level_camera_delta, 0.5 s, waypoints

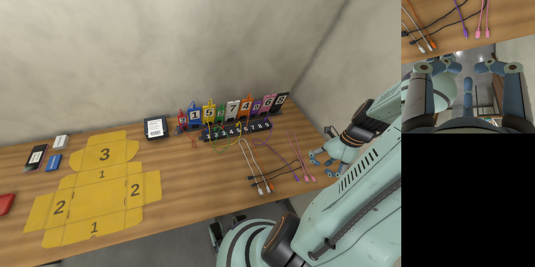R 472 557 236, -1 98 -17, 86 -8 -51, 26, tips 0 -21 132, 18 11 133, -18 11 132. Base. Camera 1509, 0 82 58, 100 0 0

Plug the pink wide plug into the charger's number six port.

R499500500500500499499t500500500i501500500m500500500 B500462499
